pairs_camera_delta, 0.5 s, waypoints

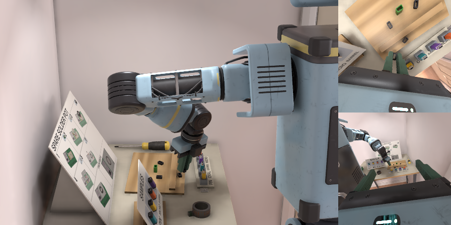R 546 -110 1776, -99 8 7, 2 -46 89, 110. L 45 174 1805, -17 81 57, 77 -25 59, 11. Base. Camera 955, 1 -92 -40

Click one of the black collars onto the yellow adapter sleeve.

R: position x=+0 y=+0 z=+0 | L: position x=+35 y=-8 z=+5 rotation rx=-0.1 ry=+18.7 rz=+8.1 grip=-11 | base forward=+0 left=+0 turn_left=+0.0
